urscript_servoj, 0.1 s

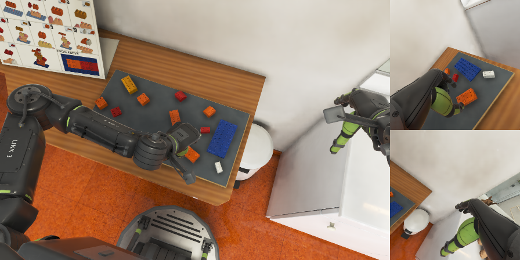R joints 73 58 -38 109 -113 100 -144, 488 -314 1064, 0 0 -100, 100 0 0, 96, tips 15 -12 123, 21 106 124, 4 106 125, -13 107 122, -28 104 102. L joints 76 29 -94 124 37 -79 78, 401 7 832, 1 0 -100, -93 38 -1, 26, tips 15 -18 124, 15 -75 125, 6 -44 74, -10 -40 66, -21 -39 59. Torso joints 355. Base. Camera 193 -85 1563, 34 12 -93, 32 -95 0
servoj([1.2779, 1.0205, -0.6579, 1.9015, -1.9712, 1.7531, -2.5113]) # right
rq_move(0) # right
set_thumb([0.015, -0.012, 0.123]) # right
set_index([0.021, 0.106, 0.124]) # right
set_middle([0.004, 0.106, 0.125]) # right
set_ring([-0.013, 0.107, 0.122]) # right
set_little([-0.028, 0.104, 0.102]) # right
servoj([1.3209, 0.5038, -1.6346, 2.1698, 0.6443, -1.3812, 1.3587]) # left
rq_move(185) # left
set_thumb([0.015, -0.018, 0.124]) # left
set_index([0.015, -0.075, 0.125]) # left
set_middle([0.006, -0.044, 0.074]) # left
set_ring([-0.010, -0.040, 0.066]) # left
set_little([-0.021, -0.039, 0.059]) # left
set_torso([0.355])
set_base([0.000, 0.000, 0.0000])

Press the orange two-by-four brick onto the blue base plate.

set_thumb([0.015, -0.019, 0.124]) # left
set_little([-0.022, -0.039, 0.060]) # left
set_base([0.000, 0.000, 0.0001])
